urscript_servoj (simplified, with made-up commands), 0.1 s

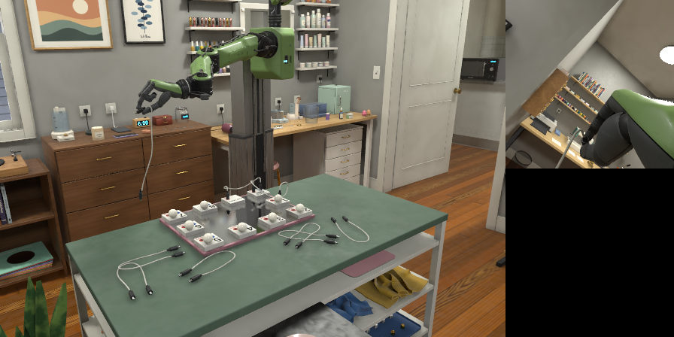R joints -11 81 48 -67 100, 207 -918 1233, -30 -68 -67, -19 -65 74, 1, tips 14 35 124, 16 58 125, 6 44 66, -10 42 58. Torso joints 875. Base. Camera 1286 -1674 1415, -61 73 -29, 77 64 -2
servoj([-0.1900, 1.4069, 0.8422, -1.1751, 1.7386])
rq_move(253)
set_thumb([0.014, 0.035, 0.124])
set_index([0.016, 0.058, 0.125])
set_middle([0.006, 0.044, 0.066])
set_ring([-0.010, 0.042, 0.058])
set_torso([0.875])
set_base([0.000, 0.000, 0.0000])

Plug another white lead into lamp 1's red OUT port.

servoj([-0.1586, 1.3977, 0.9698, -1.2185, 1.7364])
rq_move(255)
set_thumb([0.015, 0.041, 0.123])
set_index([0.017, 0.051, 0.124])
set_middle([0.006, 0.045, 0.065])
set_torso([0.880])
set_base([0.000, 0.000, -0.0004])
